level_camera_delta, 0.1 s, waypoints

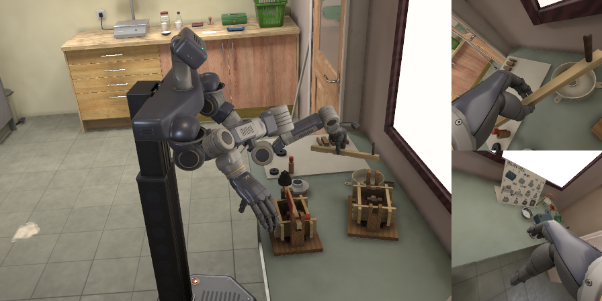R 40 758 1003, 0 100 0, 77 0 -64, 96, tips 15 -12 123, 21 106 124, 4 106 125, -13 107 122, -28 104 102. L 434 948 1697, 2 100 -1, -51 0 -86, 11, tips 15 -33 124, 24 -59 125, 7 -59 125, -10 -43 56, -22 -42 51. Base. Camera 1908, -3 48 88, 100 7 0

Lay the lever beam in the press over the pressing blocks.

R500500501500499500500 L525473438501535499489t502475490i498511496m498513494r500500500l501500501 B500500500
